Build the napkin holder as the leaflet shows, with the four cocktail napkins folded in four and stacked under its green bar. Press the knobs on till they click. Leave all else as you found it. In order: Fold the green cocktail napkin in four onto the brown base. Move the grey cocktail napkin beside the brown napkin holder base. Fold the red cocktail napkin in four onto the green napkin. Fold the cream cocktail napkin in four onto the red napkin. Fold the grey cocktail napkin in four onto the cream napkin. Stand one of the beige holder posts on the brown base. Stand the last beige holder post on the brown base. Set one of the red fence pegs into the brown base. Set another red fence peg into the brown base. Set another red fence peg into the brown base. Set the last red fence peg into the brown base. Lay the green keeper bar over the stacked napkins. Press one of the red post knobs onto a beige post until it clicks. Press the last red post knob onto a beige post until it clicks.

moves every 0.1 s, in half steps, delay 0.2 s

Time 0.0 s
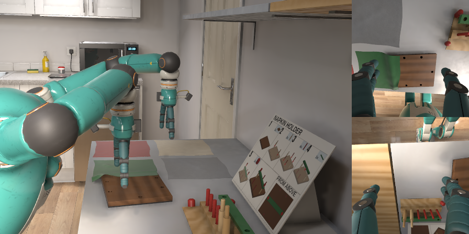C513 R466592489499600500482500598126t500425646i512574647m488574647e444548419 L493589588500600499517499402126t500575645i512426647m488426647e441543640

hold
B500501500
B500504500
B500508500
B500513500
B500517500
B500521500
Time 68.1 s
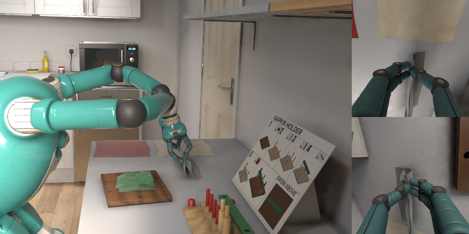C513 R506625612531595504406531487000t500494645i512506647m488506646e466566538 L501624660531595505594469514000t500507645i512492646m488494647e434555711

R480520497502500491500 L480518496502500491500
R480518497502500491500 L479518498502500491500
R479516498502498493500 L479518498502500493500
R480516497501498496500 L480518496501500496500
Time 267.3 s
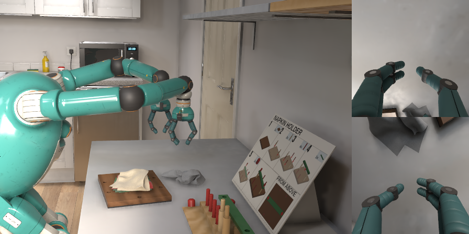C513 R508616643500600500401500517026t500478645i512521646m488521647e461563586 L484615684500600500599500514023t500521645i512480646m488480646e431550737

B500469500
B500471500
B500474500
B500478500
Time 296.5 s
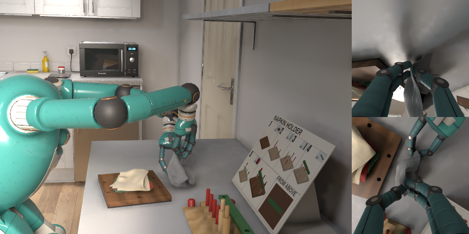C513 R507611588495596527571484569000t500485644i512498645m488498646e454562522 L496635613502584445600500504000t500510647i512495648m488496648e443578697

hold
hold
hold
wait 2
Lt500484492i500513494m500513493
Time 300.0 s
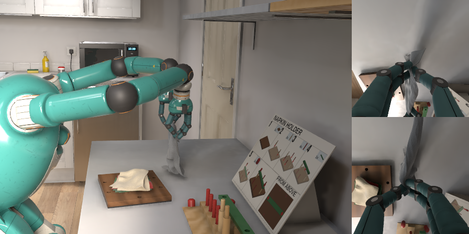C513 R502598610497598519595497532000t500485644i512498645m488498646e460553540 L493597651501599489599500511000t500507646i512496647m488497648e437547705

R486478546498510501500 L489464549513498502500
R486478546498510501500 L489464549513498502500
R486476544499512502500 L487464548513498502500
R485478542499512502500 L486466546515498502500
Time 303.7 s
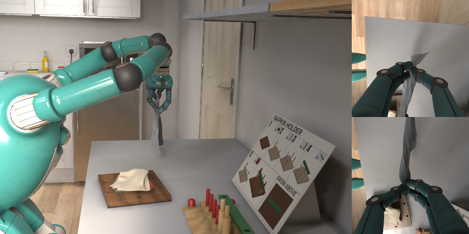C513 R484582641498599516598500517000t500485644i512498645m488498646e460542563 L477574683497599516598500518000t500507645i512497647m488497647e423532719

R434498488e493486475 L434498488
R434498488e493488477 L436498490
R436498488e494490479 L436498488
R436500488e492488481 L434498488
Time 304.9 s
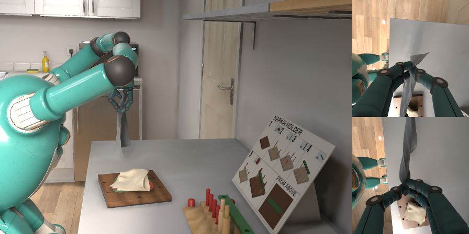C513 R445582634498599516598499517000t500485644i512498645m488498646e456535551 L438574676498599516598499518000t500507645i512497647m488497647e407528732

R469502493 L469502493
R469502495 L469502493
R472502496501498502500 L472502496498500501500
R482502497 L480500497t500485492i500512494m500514493e489494505
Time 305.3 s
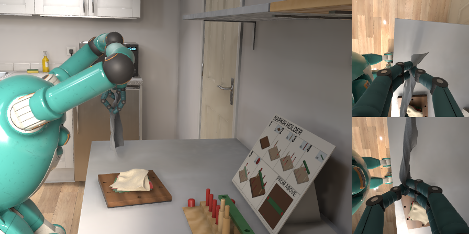C513 R439583633498599515598499517000t500485644i512498645m488498646e455534551 L432575675498599516598499518000t500507645i512497647m488497647e405527733

L494500500t500490495i500508496m500510495e492492500
R499500498 Lt500491496i500507497m500509496e498496499
hold
hold
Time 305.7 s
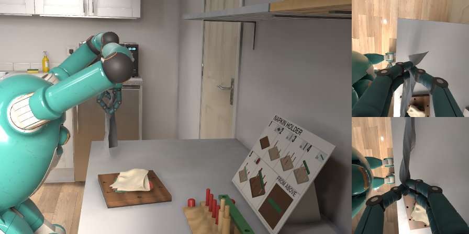C513 R436583632497599516598500518000t500485644i512498645m488498646e455533550 L429575675497599515598500518000t500507645i512497647m488497648e403526734

hold
hold
hold
hold
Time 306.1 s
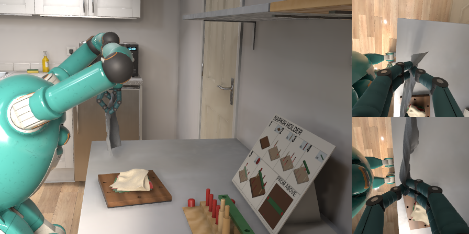C513 R436583632497599516598500518000t500485644i512498645m488498646e455533550 L429575675497599515598500518000t500507646i512497647m488497648e403526734

hold
hold
hold
hold
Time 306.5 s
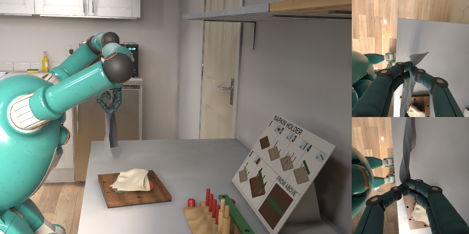C513 R436583632497599516598500518000t500485644i512498645m488498646e455533550 L429575675497599515598500518000t500507646i512497647m488497648e403526734

hold
hold
hold
hold
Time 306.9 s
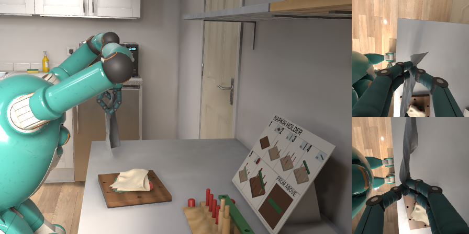C513 R436583632497599516598500518000t500485644i512498645m488498646e455533550 L429575675497599515598500518000t500507646i512497647m488497648e403526734

hold
hold
hold
hold
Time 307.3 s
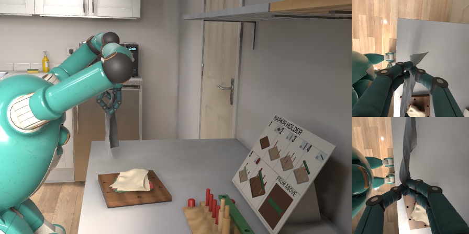C513 R436583632497599516598500518000t500485644i512498645m488498646e455533550 L429575675497599515598500518000t500507646i512497647m488497648e403526734

hold
hold
hold
hold
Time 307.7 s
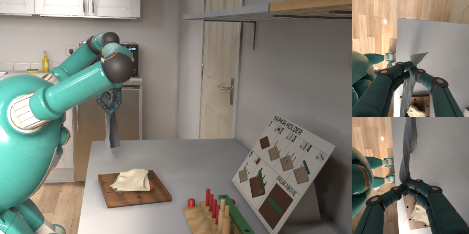C513 R436583632497599516598500518000t500485644i512498645m488498646e455533550 L429575675497599515598500518000t500507646i512497647m488497648e403526734

R507508502 L507506502501500502500
R513514502499500502500 L516514504
R518518503 L518518505499500502500
R518518503499500502500 L518518503499500504500
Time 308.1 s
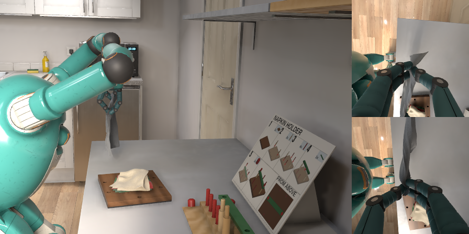C513 R437584633497599516598500518000t500485644i512498645m488498646e455534551 L430576675497599516598501518000t500507646i512497647m488497648e404526734

R518518503499500502500 L520518503
R520520503499500504500 L522520504499500502500
R524524503 L525524505499500502500
R526526505499500504500 L529528508499500504500
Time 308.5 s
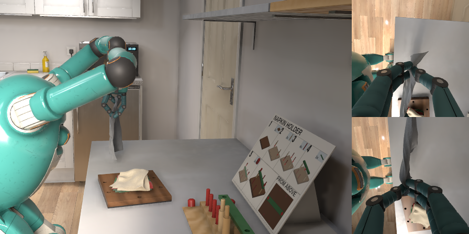C513 R441588633494599515598504518000t500485644i512498645m488498646e457538551 L435580676494599515598503518000t500507646i512497647m488497648e407529733

R529528506499500504500 L533528507499500504500t500491496
R531530505497500503500 L533530507497500503500
R533530505497500503500 L533530507497500503500
R531530505499500504500 L534530509499500504500
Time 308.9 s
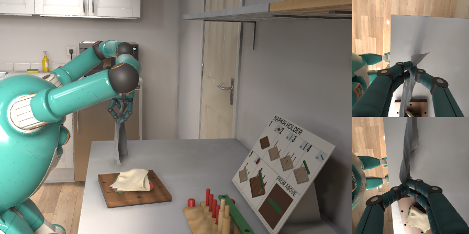C513 R448594634491599513598507518000t500485644i512498645m488498646e460542552 L442586677491599514598507518000t500507646i512497647m488497648e411533733

R531530505499500504500 L536532508499500504500
R533530505497500503500 L535532506499500502500
R533532505497500503500e506514513 L534532509497500503500t500489495i500508496m500510495
R531532505497500505500 L534532509497500505500t500488494i500510495m500512494e515512494
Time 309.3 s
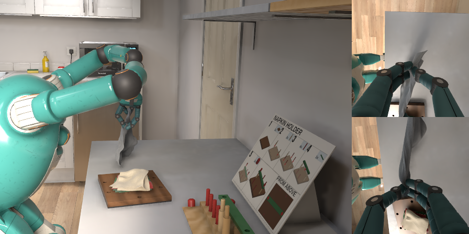C513 R454601636488598512598510518000t500485644i512498645m488498646e462547554 L449593678487598512598510518000t500507646i512497647m488497648e415537732

R531530505 L535532506497498505500t500486493i500511495m500513494
R530530504497500503500 L535532506497498505500t500484492i500512494m500514493
R531532505497500503500 L534532509497500505500t500483491i500514493m500515492
R531532505497500505500 L534532509497500505500t500482491m500516492
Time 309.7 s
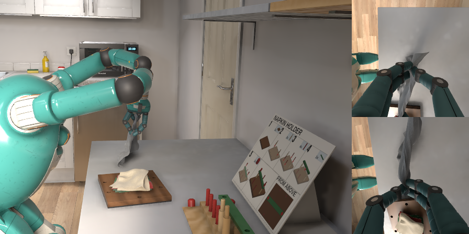C513 R461607637484598510597514518000t500485644i512498645m488498646e463551556 L457600679483598510597515518000t500507646i512497647m488497647e419540730

R530532504 L534532509497500505500
R532530503497498503500 L535534506497500505500
R530530504497498503500i500491496 L535532506497500505500
R529530506497500503500 L534530509497500505500
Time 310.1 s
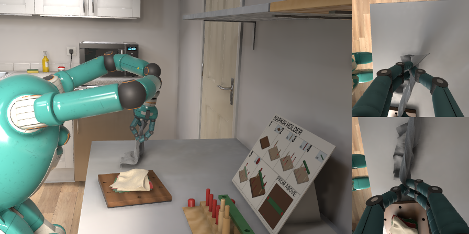C513 R468614638481598508597517518000t500485644i512498645m488498646e464556560 L464607681479597508597520517000t500507645i512497647m488497647e424545728

R528528504497500503500 L532530509497498505500
R528526504497500503500 L531530507497498505500
R526524503497500503500 L531528507497500505500
R524524503497498503500 L531526507497500503500
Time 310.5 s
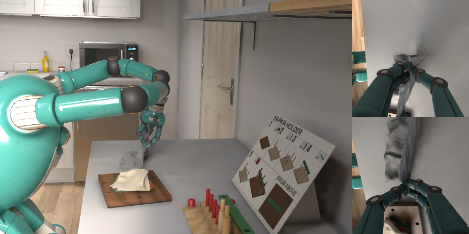C513 R474620639478597506596520517000t500485644i512498645m488498646e465560564 L471614682474596506595525517000t500507645i512497647m488497647e428550724

R526522503497498503500 L529526508495498504500
R526522503497500503500 L529526508495498504500
R524522503496500501500 L531528507497498505500
R524522503494498502500 L531528507497500505500
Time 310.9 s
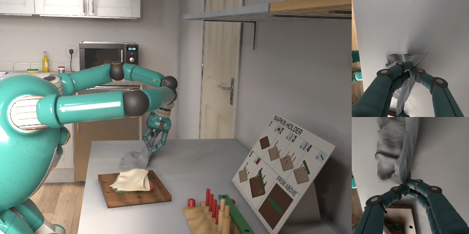C513 R479624640476597504596523518000t500485644i512498645m488498646e466563567 L477619683471596502594528517000t500507645i512497647m488497647e431554722

R524522503495500504500 L529526508497500503500
R522520504497500503500 L528524509497498503500
R520516503496498501500 L525522507497498503500
R519514501 L523520506
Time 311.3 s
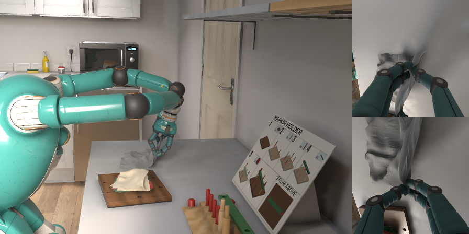C513 R484629641474596501595526517000t500485644i512498645m488498646e466567573 L483625684468595500593532516000t500507646i512497647m488497647e435560717

R516512499496498499500 L523516506498498501500
R516510499 L521516506496498501500
R515510502496500499500 L519516507496498501500
R515510502495500497500 L519516507498498501500
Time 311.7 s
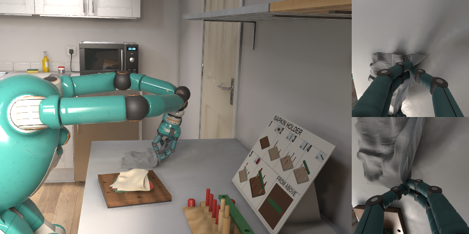C513 R487632642473596499595526518000t500485644i512498645m488498646e465569578 L488629685466594497593534517000t500507645i512497647m488497648e438564712

R515510500 L521516506498498501500
R515508500498498499500 L519514507496498501500
L512508505
hold
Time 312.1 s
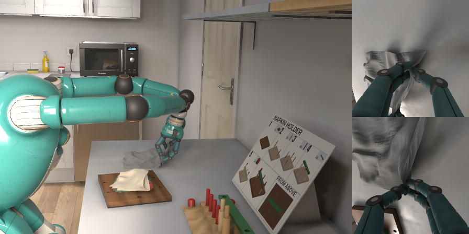C513 R491634643474597497595526517000t500485644i512498646m488498646e464571582 L492633686465593494592536516000t500506645i512497647m488496648e441568707

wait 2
Lt500486492i500510494m500512493
Lt500502498i500495499m500496498
Lt500520500i500477500m500478499
L501498502t500527501i500472501m500474500
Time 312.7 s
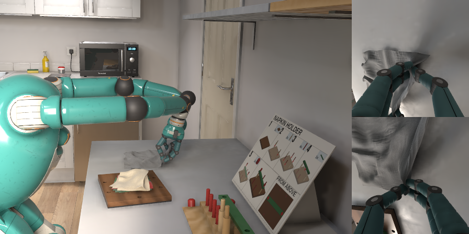C513 R491634643475597496595526517000t500485644i512498646m488498646e464571583 L493634686464593494592536516000t500506645i512497646m488496647e441570705

Lt500523501i500476501m500476500
Lt500511500i500487500m500488500
hold
Li500499500
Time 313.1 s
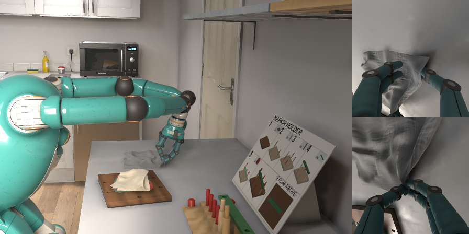C513 R491634642475597496595526517000t500485644i512498645m488498646e464571583 L493634686465593494592536517044t500532646i512471647m488470647e441570705

L500500500499500498500
L502500501
R502496501500500494500e500486494 L504500501501500496500
R502490499501500483500e505476475 L506498498502500493500
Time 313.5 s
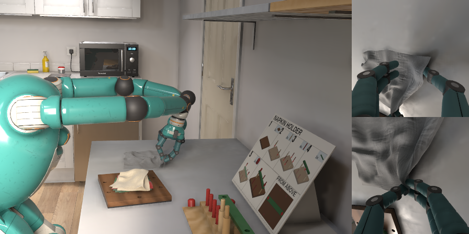C513 R491634642475597496595526518000t500485644i512498645m488498646e464571583 L493633686465593494592535517048t500533646i512468647m488468647e441570705

R500486500505500474500e506466458 L506496500503500489500
R498486501507500467500 L507496502502500487500
R498482501508500464500 L507492502502500487500
R496488501508500464500 L507494502502500487500
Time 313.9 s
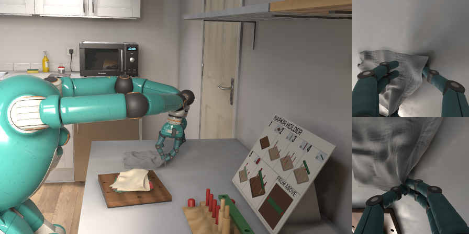C513 R492632642489599498598511518000t500485644i512498645m488498646e465564576 L495633686471596495594529517048t500533646i512468647m488468647e440567709

R498492501508500464500 L509490502502500485500
R496496499508500464500 L507484502503500482500
R496502499506500465500 L504478501503500482500e483468526
R494506500505500467500 L502470499503500482500
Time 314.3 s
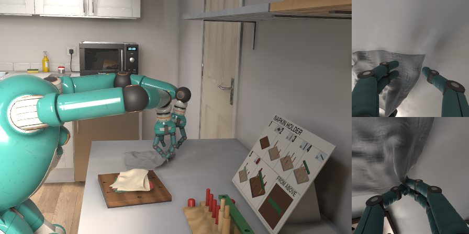C513 R492630643513599502598487518000t500485644i512498645m488498646e465560570 L496632687480598496596520518048t500533646i512468647m488468647e438565713

R491512498505500474500 L496464499503500482500
R491514498503500482500 L491460498503500482500
R491514498502500491500e500498500 L487458498502500487500
R492514500e500498500 L482460497
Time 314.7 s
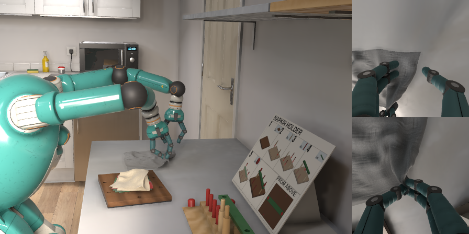C513 R491632642538592507591462517000t500485644i512498645m488498646e465557566 L496624687495600499598505518048t500533646i512468647m488468647e432556720

R491514498 L478470496
R489512499 L476482497
R493508498 L483488499500500500500
L491496498
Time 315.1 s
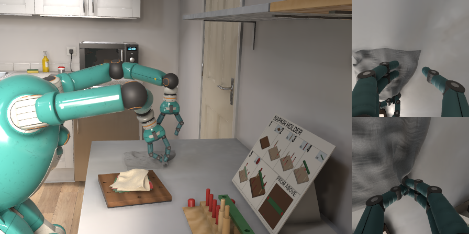C513 R490634642540591507590459516000t500485644i512498645m488498646e465557567 L493617686500600500598500518048t500533646i512468647m488468647e430553723

R500500500
hold
hold
R500500500 L500500500
